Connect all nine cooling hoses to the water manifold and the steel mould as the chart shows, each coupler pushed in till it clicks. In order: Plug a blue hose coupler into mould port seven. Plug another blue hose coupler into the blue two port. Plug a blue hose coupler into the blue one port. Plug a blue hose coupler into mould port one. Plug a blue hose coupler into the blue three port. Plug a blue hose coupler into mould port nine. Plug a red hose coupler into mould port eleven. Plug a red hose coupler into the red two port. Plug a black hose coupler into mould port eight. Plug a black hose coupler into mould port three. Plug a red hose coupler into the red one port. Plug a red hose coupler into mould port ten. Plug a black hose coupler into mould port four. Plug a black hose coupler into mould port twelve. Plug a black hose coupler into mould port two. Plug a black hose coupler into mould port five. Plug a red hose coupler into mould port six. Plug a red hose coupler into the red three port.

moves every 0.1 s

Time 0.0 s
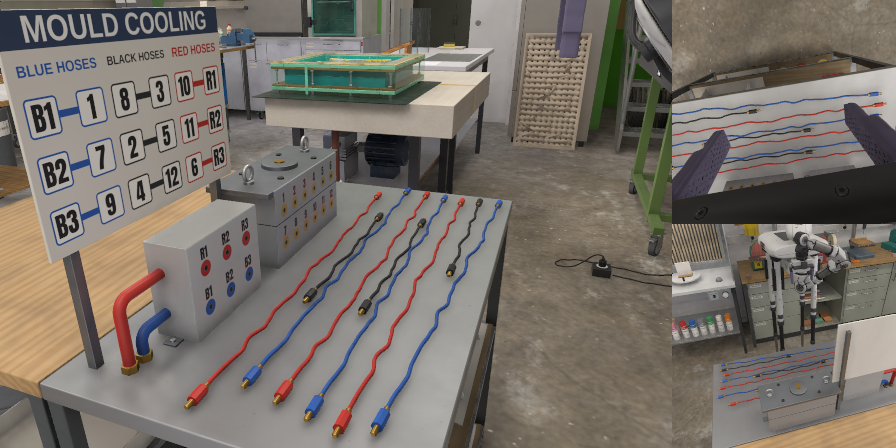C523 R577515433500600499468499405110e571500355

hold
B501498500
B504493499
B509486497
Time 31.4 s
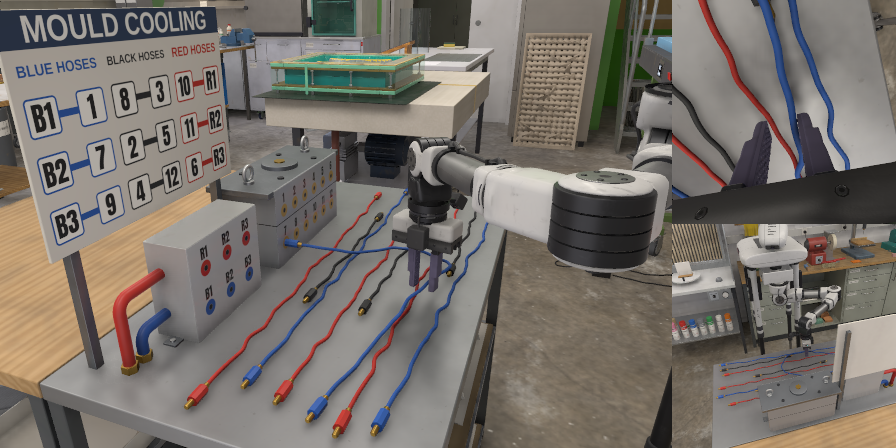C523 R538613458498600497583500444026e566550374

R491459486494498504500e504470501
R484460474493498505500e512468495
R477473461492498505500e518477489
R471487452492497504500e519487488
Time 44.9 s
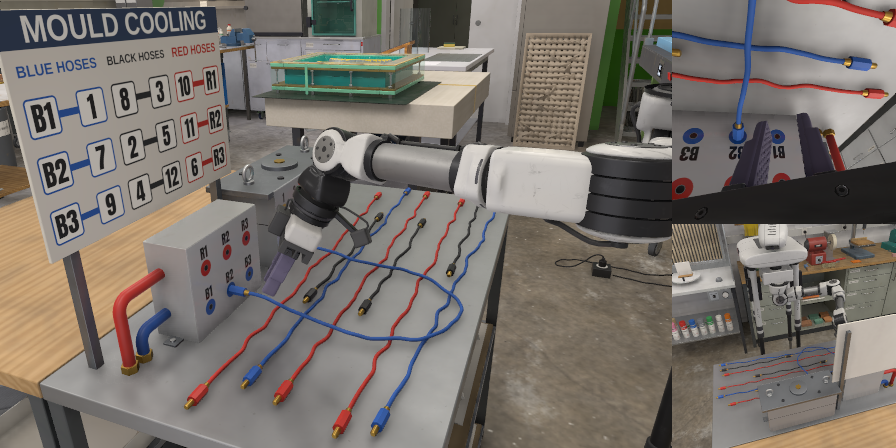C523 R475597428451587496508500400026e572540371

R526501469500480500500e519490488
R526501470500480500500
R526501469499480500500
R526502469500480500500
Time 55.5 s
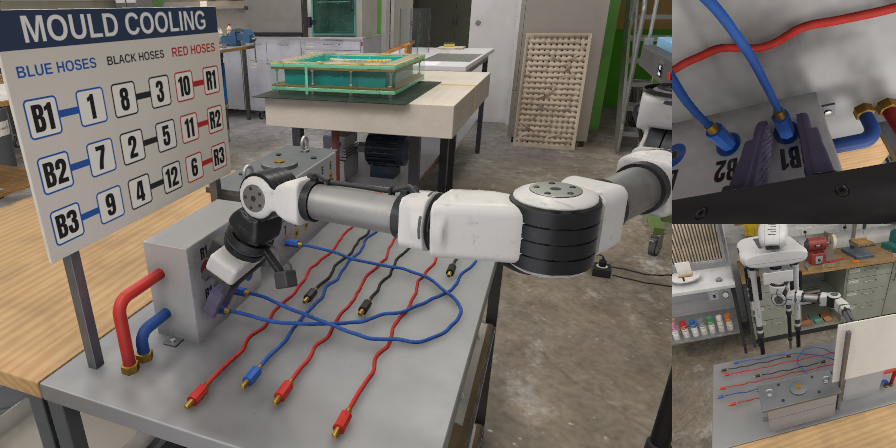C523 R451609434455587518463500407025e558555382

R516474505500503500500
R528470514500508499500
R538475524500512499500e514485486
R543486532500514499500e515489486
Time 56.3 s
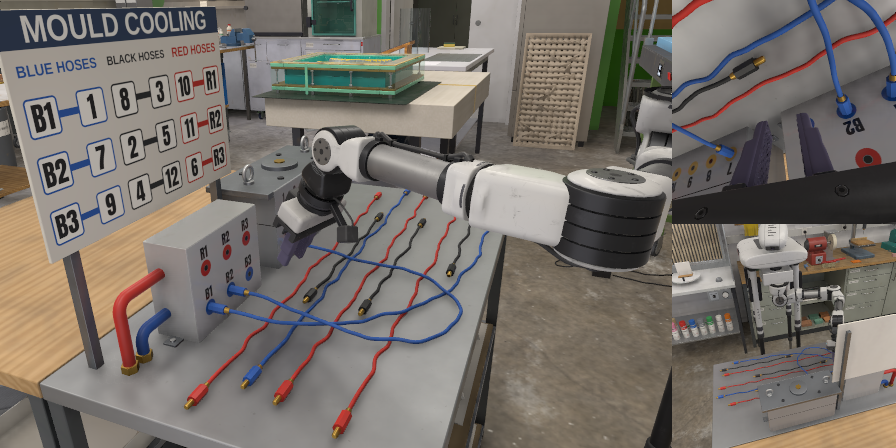C523 R479597454462587531437500422025e567549373

R545500540500514500500
R545501540501514500500e499502501
R545501540501515499500e498501501
R545501540500515499500e495499504
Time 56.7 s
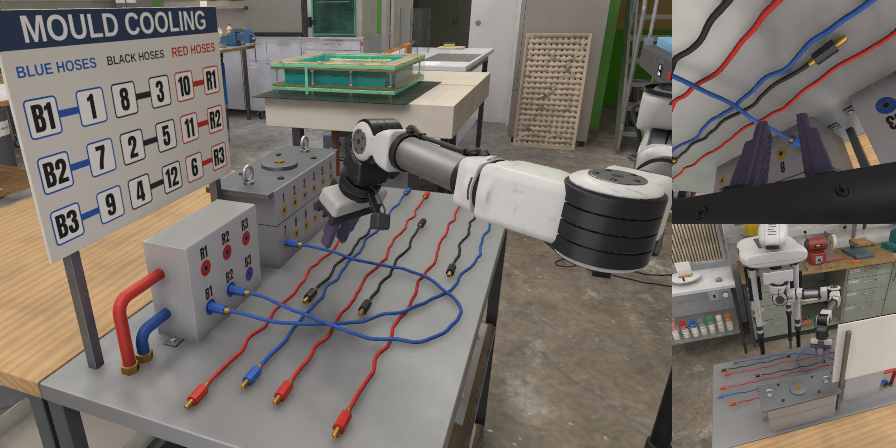C523 R500597472470587539421500439025e567549373

R545502540500515500500e493501506
R545501539500514500500e491501508
R545500539501514499500e489499511
R545501539501514499500
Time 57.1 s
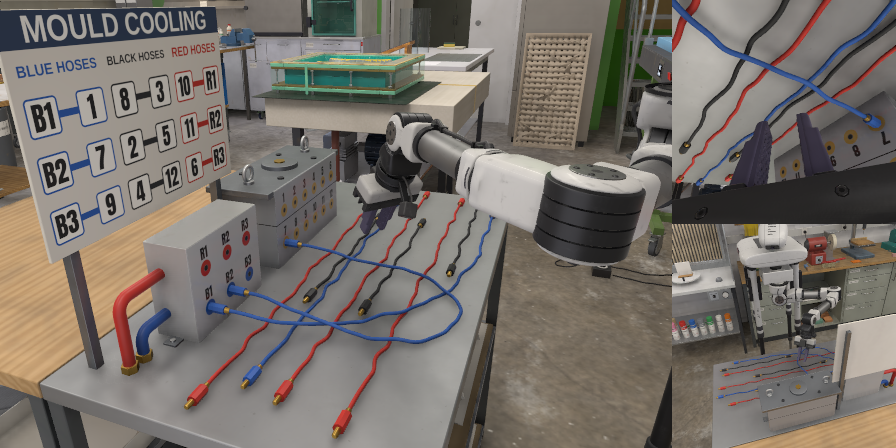C523 R519598488478587544411500455025e564549376

R545501539500515500500
R545500539500515500500e482500519
R545500539500514500500e480497524
R545500539501514500500e480497525
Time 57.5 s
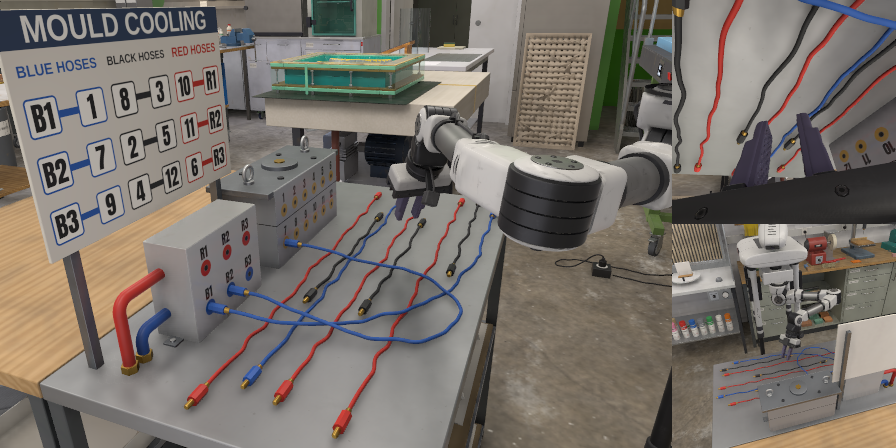C523 R535598501486587547404500472025e557548384

R546501539501515500500e479499529
R546500538500515499500e478498532
R546501538500514499500e477500538
R545501538500514500500e478498543
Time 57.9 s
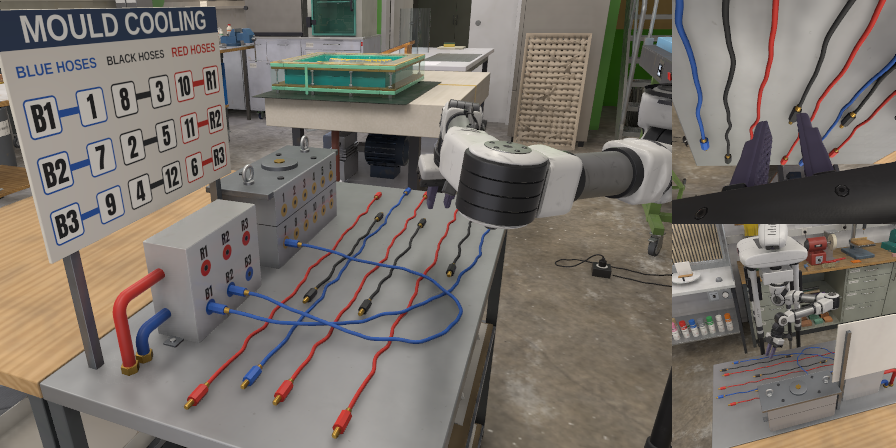C523 R554598517496587549400500492025e548548398

R545502539501514500500e479501544
R545504539501515500500e481502547
R544504539500514500500e483500553
R544507539500514500500e486501556
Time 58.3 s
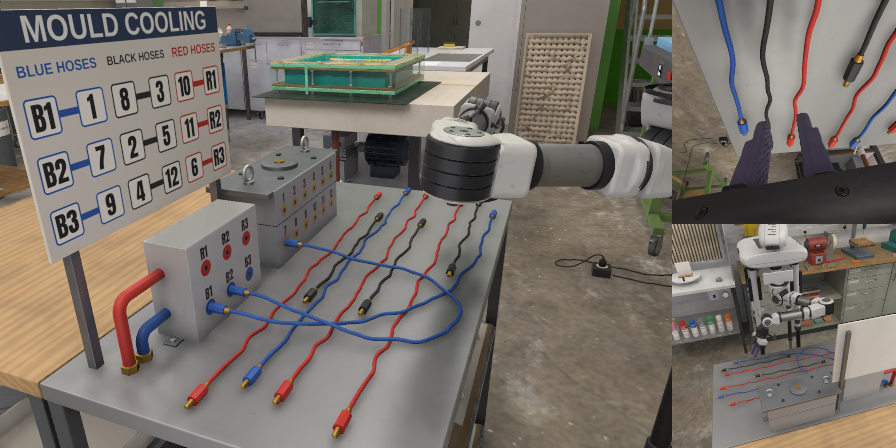C523 R575600534507587549401500514025e540547418

R543508539500514500500e489505557
R543511539501515500500e493508557
R539512535501513500500e497509553
R531511529501511499500e500507542
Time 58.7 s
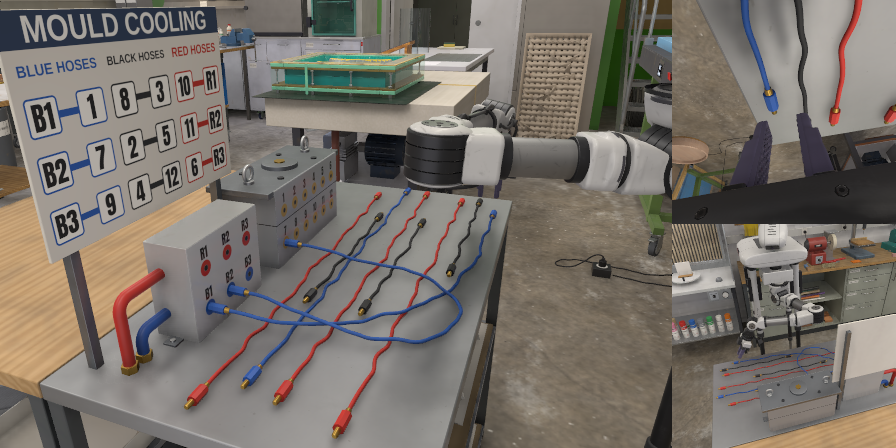C523 R591604549516587547406500533025e537550441

R520508520500507500500e500506528
R509504509500503500500e501502514
R503500502e500501503
Re500501499
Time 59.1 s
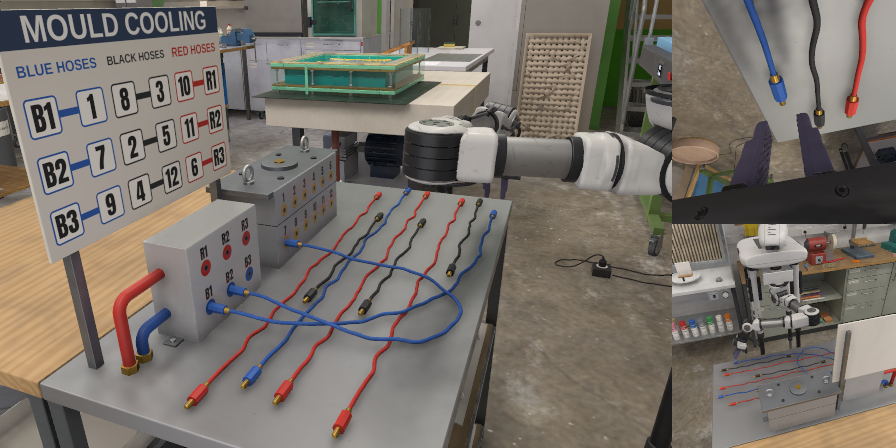C523 R595605553519587546407500537025e537551448

hold
R500501500
hold
R500501501
hold
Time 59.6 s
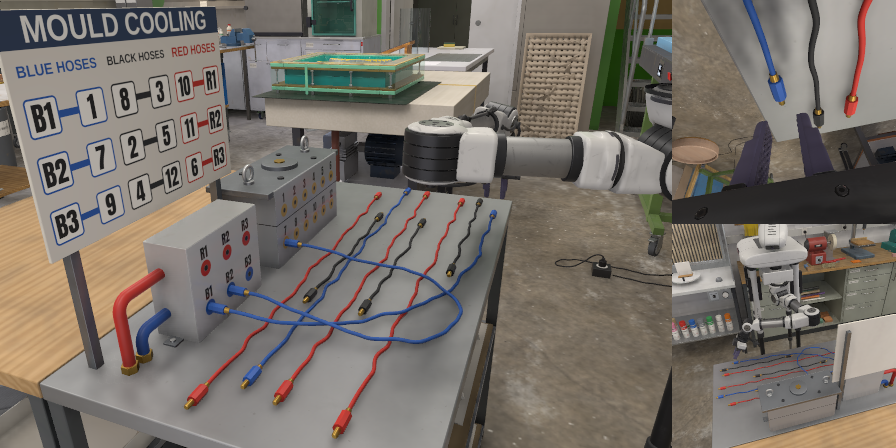C523 R595606553519587546407500537025e537551448

hold
hold
R500508500500501500500
R501516500
R502521501500502500500
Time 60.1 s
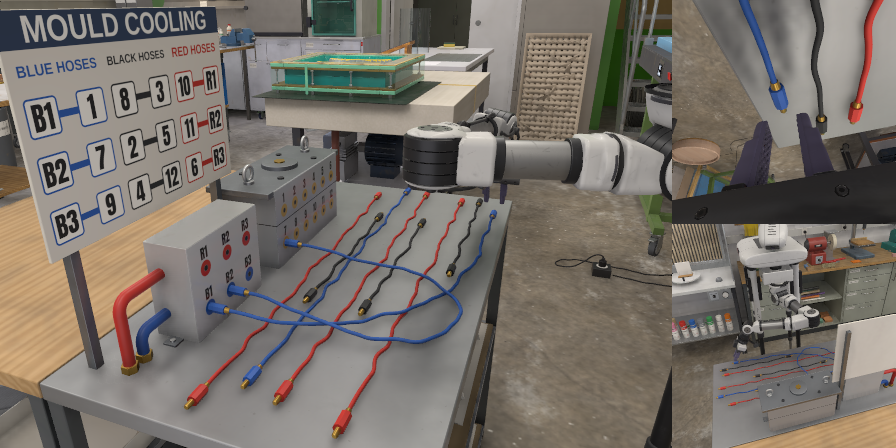C523 R595610553519587546408500538025e537553449

R502521501
R501519500
R500516500e500507500
R500513500e500505500
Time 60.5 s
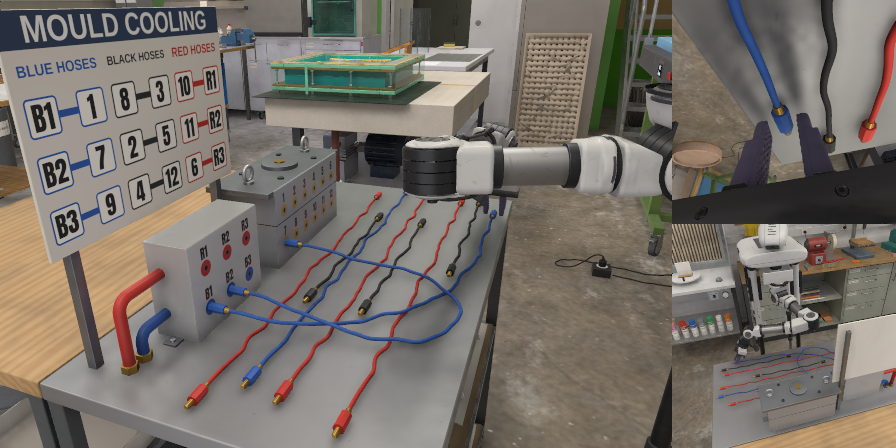C523 R596617553520587546408500539025e537558449

R500511500e500505500
R500507500e500504500
hold
R500504500500500500475
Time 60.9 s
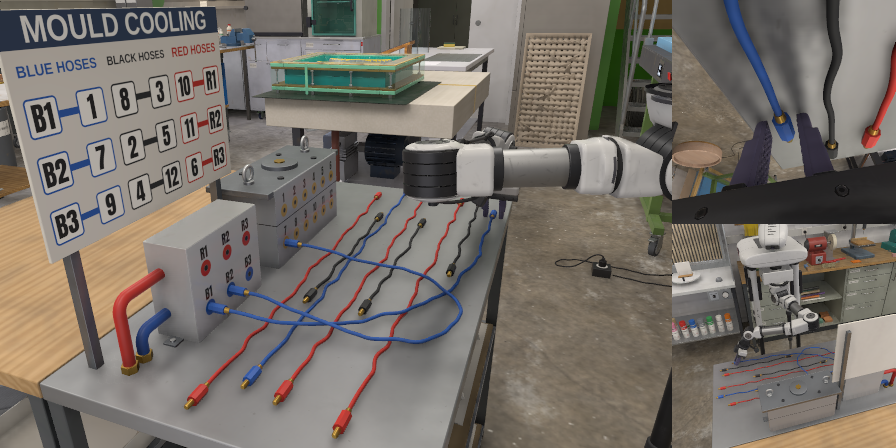C523 R596619553520586546408500539026e537559449

hold
hold
hold
hold
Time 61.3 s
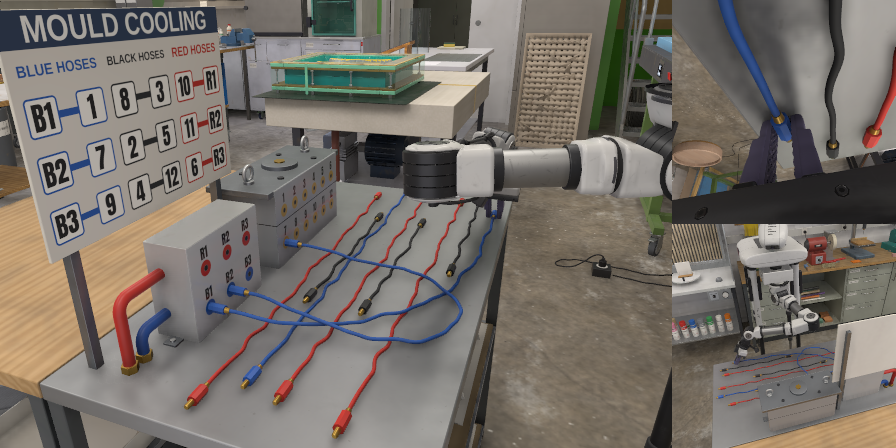C523 R596619553520586546408500539015e537559449

hold
hold
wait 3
R497490501500499500500
R493477502500497500500
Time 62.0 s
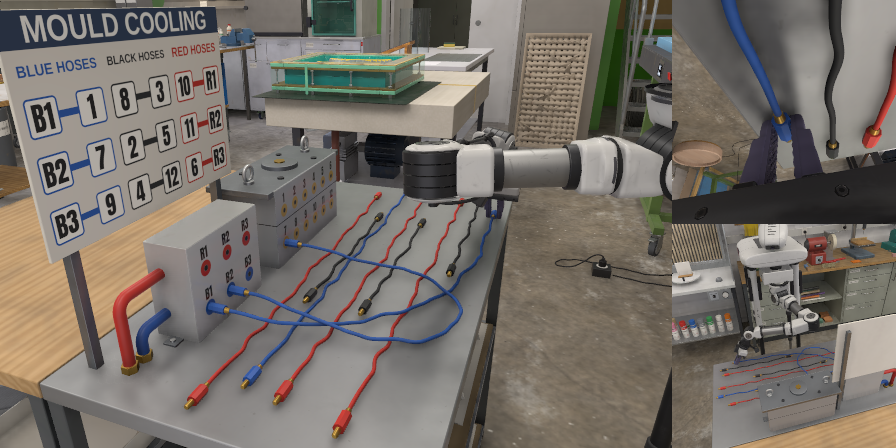C523 R596618553520586546408500539015e537559449

R481465505500491500500
R468463508500486500500e500475494
R458463511500483500500e500474492
R455465512500482500500e501477495
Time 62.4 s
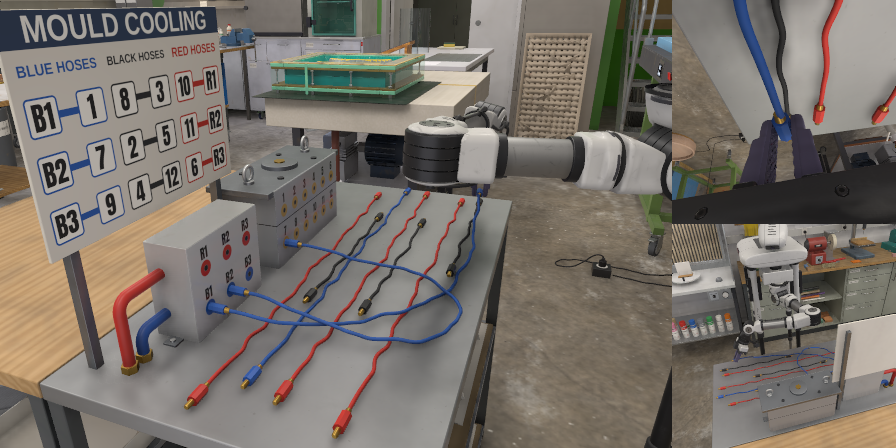C523 R584603556512586549403500523014e537550446

R454466511500482500500e501481495
R454466510500482501500e501482496
R452468505500482501500e502481494
R451471499500482500500e502482489
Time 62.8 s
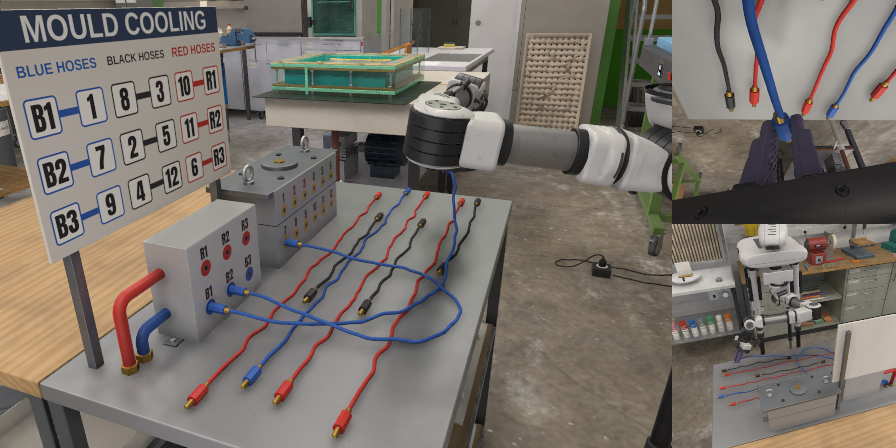C523 R566590560499586550400500498014e538542445

R450475490500482500500e502485483
R450479483500483500500e502488479
R451484475500483501500e503489474
R453488469500482501500e503493469
